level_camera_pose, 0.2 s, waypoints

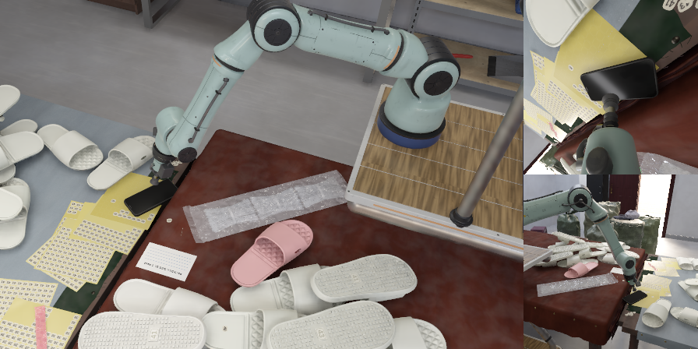R -238 1045 962, -32 94 -11, 78 33 52, 40. Camera 1104, 4 72 69, 100 -6 0
R441761490468594489578533552040

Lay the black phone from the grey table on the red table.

R440762490
